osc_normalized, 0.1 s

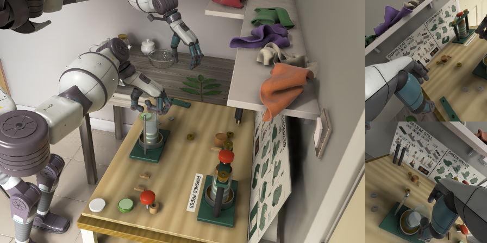R 624 25 165, 2 0 -100, 100 1 2, 31, tips 24 23 135, 24 94 136, 8 54 92. L 668 344 231, 2 0 -100, -95 31 -2, 63, tips 21 -16 153, 34 -100 155, 9 -99 155. Base. Camera 935 -907 841, -16 80 -58, 97 24 6

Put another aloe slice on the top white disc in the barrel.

[0.003, -0.122, 0.055, 0.000, 0.002, -0.050, 0.48, 0.000, 0.000, 0.000, 0.000, 0.000, 0.000, 0.000, 0.000, 0.000, 0.000, 0.000, 0.000, 0.000, 0.000, 0.000, -0.06, 0.000, 0.000, 0.000, 0.000, 0.000, 0.000, 0.000, 0.000, 0.000, 0.000, 0.000, 0.000]
